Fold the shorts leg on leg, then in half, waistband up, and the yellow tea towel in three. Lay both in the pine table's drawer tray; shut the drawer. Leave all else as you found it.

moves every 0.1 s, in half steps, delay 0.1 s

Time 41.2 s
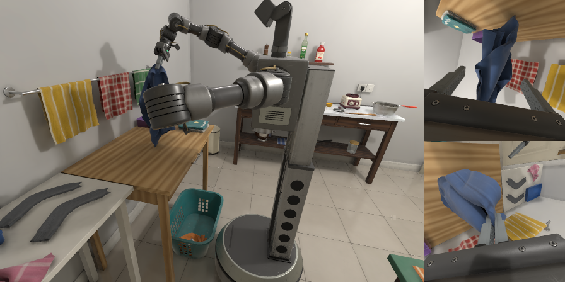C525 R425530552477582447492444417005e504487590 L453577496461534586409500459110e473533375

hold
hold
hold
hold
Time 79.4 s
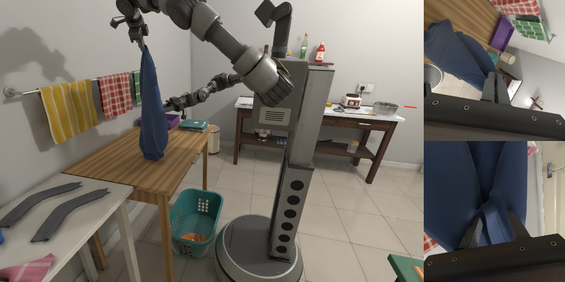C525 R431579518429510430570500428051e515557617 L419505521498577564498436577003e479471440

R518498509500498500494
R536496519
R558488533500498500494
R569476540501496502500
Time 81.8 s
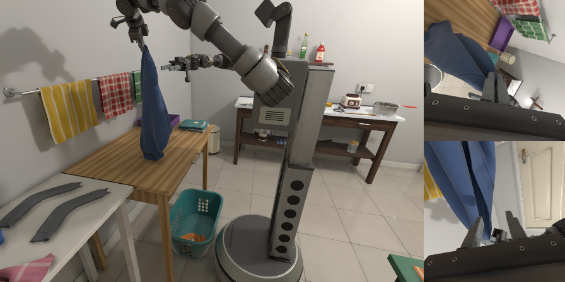C525 R442526526445508417583500444045e524523629 L419505521498577564498436577003e479471440

hold
hold
hold
hold
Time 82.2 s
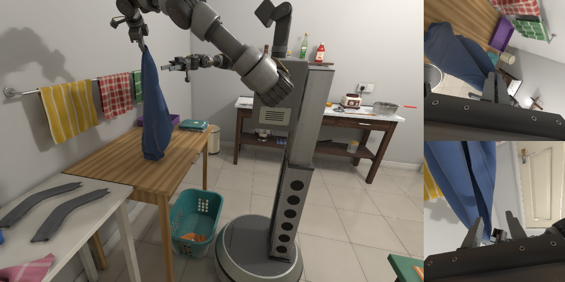C525 R442526526445508417583500444045e524523629 L419505522498577564498436577003e479471440

hold
hold
hold
hold
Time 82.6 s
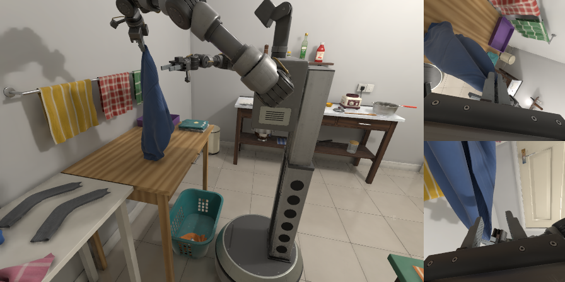C525 R442526526445508417583500444045e524523629 L419505522498577564498436577003e479471440

hold
hold
hold
hold
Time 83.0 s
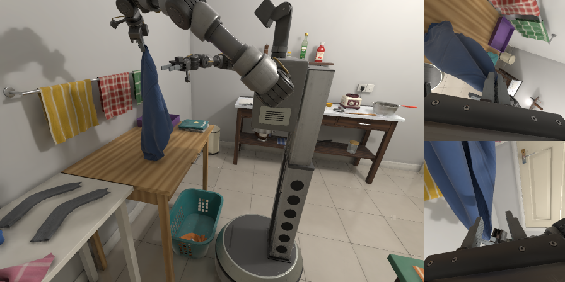C525 R442526526445508417583500444045e524523629 L419505521498577564498436577003e479471440

hold
hold
hold
hold
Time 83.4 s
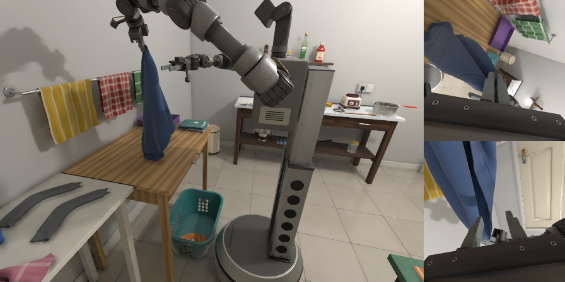C525 R442526526445508417583500444045e524523629 L419505522498577564498436577003e479471440

hold
hold
hold
hold
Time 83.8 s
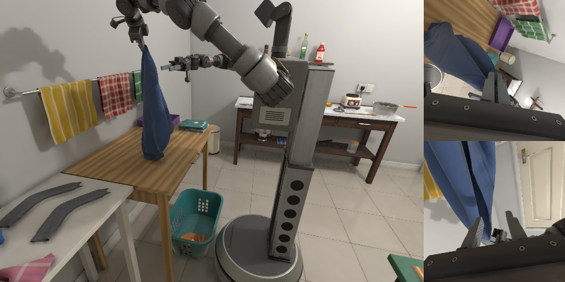C525 R442526526445508417583500444045e524523629 L419505522498577564498436577003e479471440

hold
hold
hold
hold
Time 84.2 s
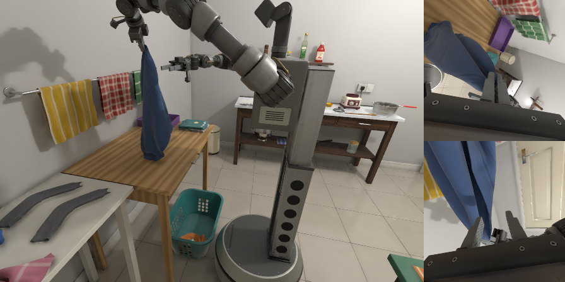C525 R442526526445508417583500444045e524523629 L419505522498577564498436577003e479471440

hold
hold
hold
hold
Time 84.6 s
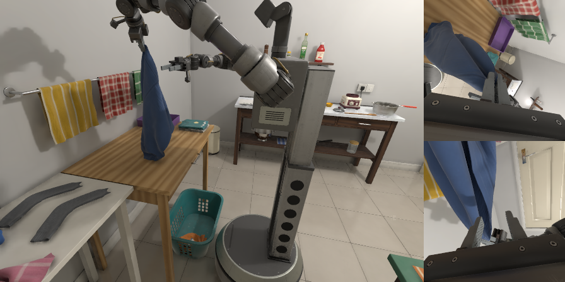C525 R442526526445508417583500444045e524523629 L419505522498577564498436577003e479471440

hold
hold
R495500491
R490500482
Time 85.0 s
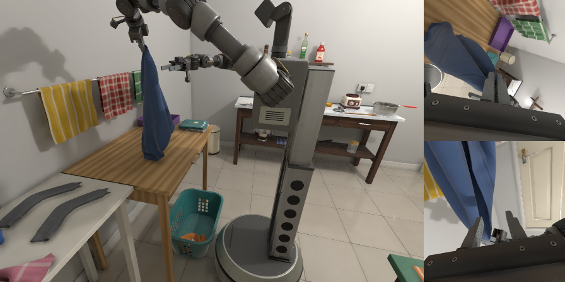C525 R442526526445508417583500444045e524523629 L419505522498577564498436577003e479471440

R481502469
R474504462
R471504457
R472504457e463494466
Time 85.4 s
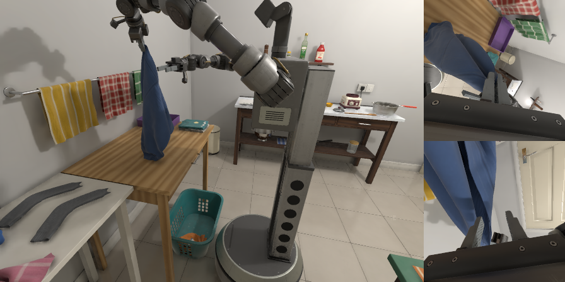C525 R438527519445509417583500445045e519523625 L419505522498577564498436577003e479471440

R472502457500500500500
R474502460
R480502467
R485502475
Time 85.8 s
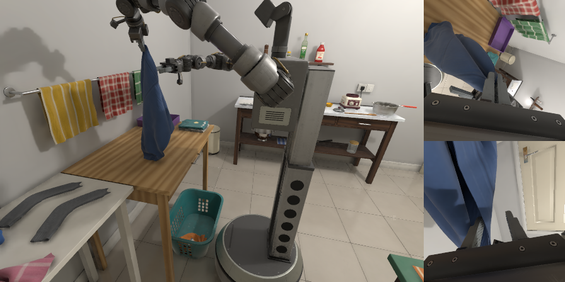C525 R432528511445509417583500445045e512522618 L419505521498577564498436577003e479471440

R493502486
hold
hold
hold
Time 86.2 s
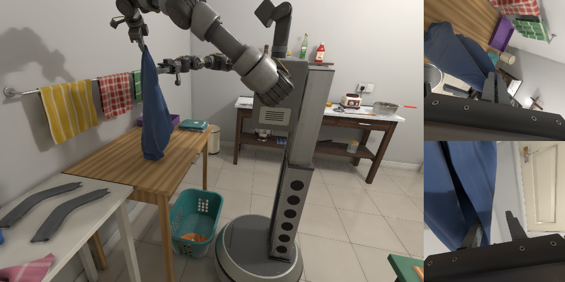C525 R431528508445509417583500445045e509523615 L418505521498577564498436577003e479471440

R500498500
hold
R500504500
R503514503500502500500
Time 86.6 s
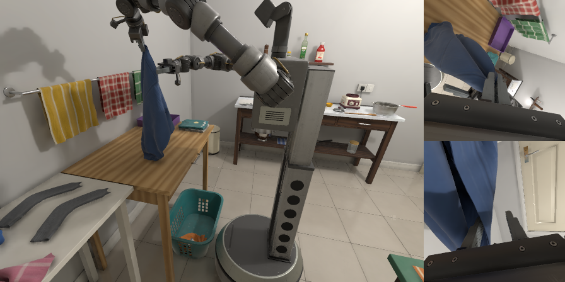C525 R431528508445509417583500445045e509523615 L419505521498577564498436577003e479471440

R506528504
R506540506500504500500
R504548507500506500500
R504548507500506500500e504526505
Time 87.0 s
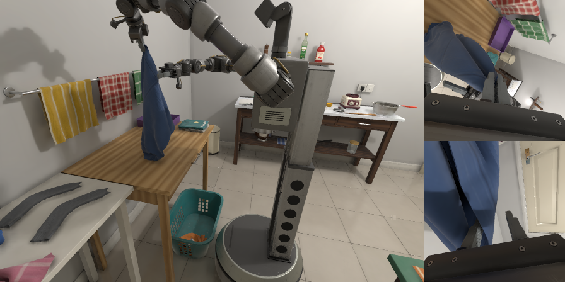C525 R431534509443509418582500443045e510526616 L419505521498577564498436577003e479471440

R506548504500504500500
R506546504500504500500
R508550504500504500500
R506548506500506500500
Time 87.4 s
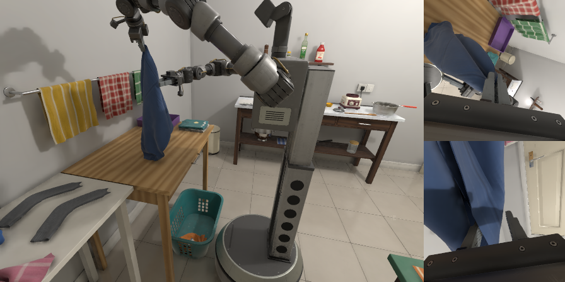C525 R432544510440509420580500440045e511532617 L419505521498577564498436577003e479471440

R506548506500506500500
R506548506
R508550506500504500500e508530504
R506548506500506500500e507530502
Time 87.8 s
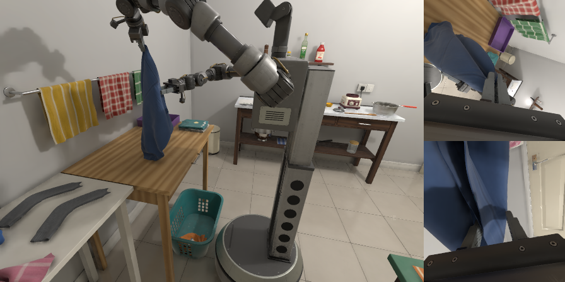C525 R433553512438509422578500438045e512540618 L419505522498577564498436577003e479471440

R506548504500506500500e507530502
R508548504500504500500e506532500
R508548504500504500500
R508546506
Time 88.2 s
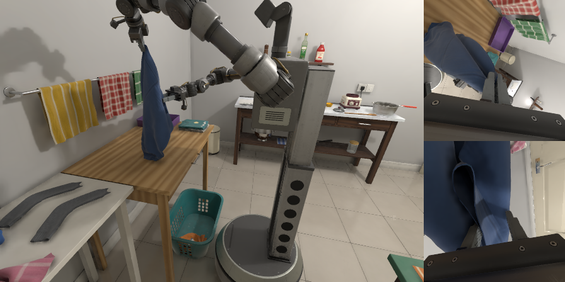C525 R435564513435509425576500435045e513546618 L419505521498577564498436577003e479471440

R508548506500502500500
R510548505
R508542504
R508532504
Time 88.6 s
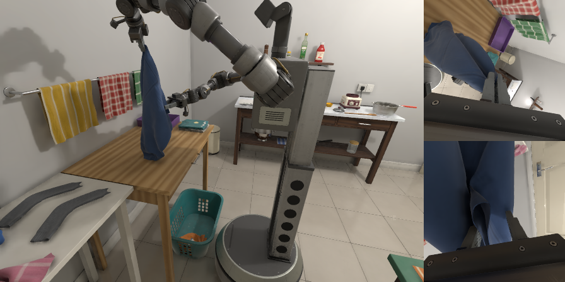C525 R436573514434509425575500434045e515553618 L419505522498577564498436577003e479471440

R504520501
hold
hold
hold
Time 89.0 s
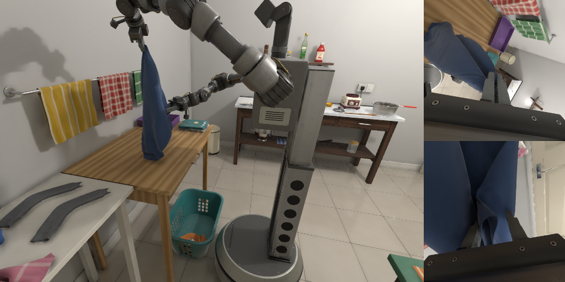C525 R437577514434509425575500434045e516556618 L419505522498577564498436577003e479471440

hold
R502502506500500500490
R503506509500500500490
R503508508500500500490
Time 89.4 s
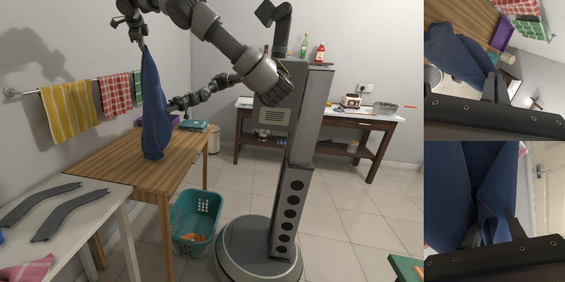C525 R437577515434509425575500434044e516556618 L419505521498577564498436577003e479471440

R501506504500500500490
R501502502500500500490
R500500500500500500490
R502498499500500500490
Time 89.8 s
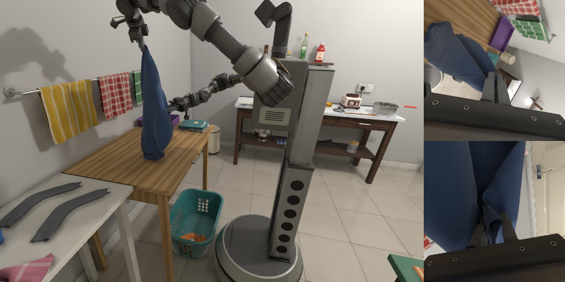C525 R437578516434509425575500434025e517557618 L419505522498577564498436577003e479471440

R502498499500500500491e497494499
R502498499500500500493e498492501
hold
R500500500500500500495
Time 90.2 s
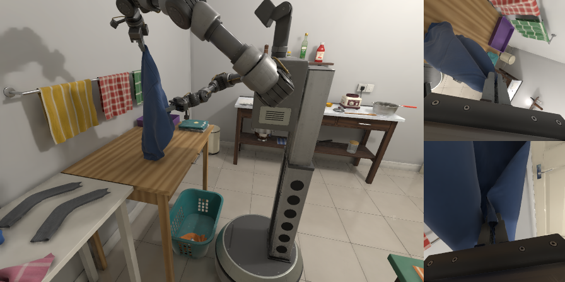C525 R437578516434509425575500434006e517556618 L419505522498577564498436577003e479471440

R500500500
hold
hold
R502502499
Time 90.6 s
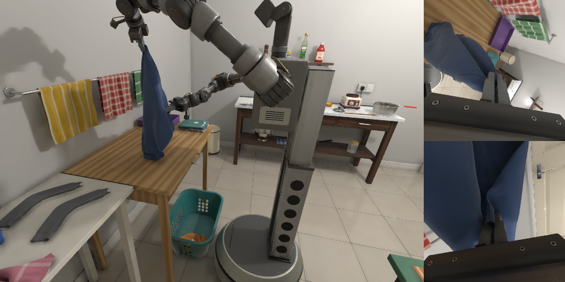C525 R437578516434509425575500434003e517556618 L419505522498577564498436577003e479471440

hold
R500500500
hold
hold
hold
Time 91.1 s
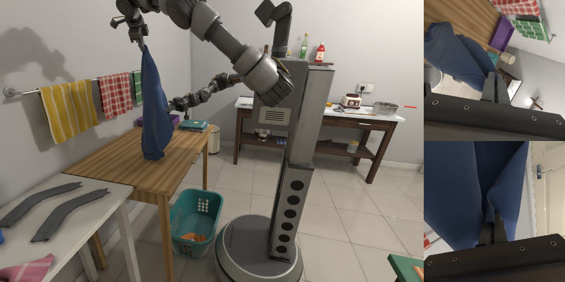C525 R437579516434509425575500434003e517556618 L419505522498577564498436577003e479471440

hold
hold
hold
hold
hold
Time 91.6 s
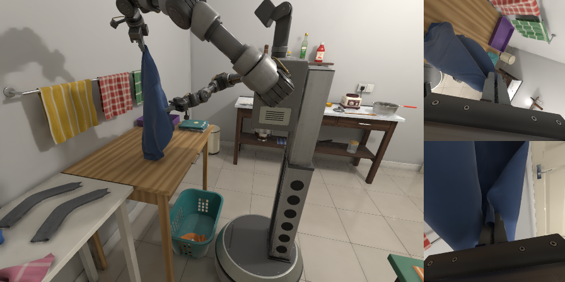C525 R437578516434509425575500434003e517556618 L419505521498577564498436577003e479471440

hold
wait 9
R510496511504502501500 L497498497500494500500
R519492523509502501500 L492500494502486499500
R528486537513504502500 L488500489503474501500
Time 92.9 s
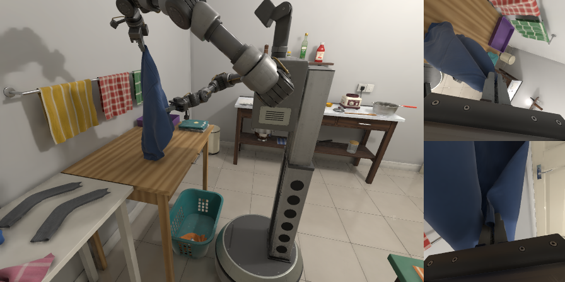C525 R437578516434509426575500434003e517556619 L418505521498577564498436577003e479471439

R531482547518504502500 L485502486503468501500
R529478554520506504500 L482502485503464501500
R524476553520506502500e534450539 L480504486503464501500
R520474552520506502500e530448532 L478504486503462501500
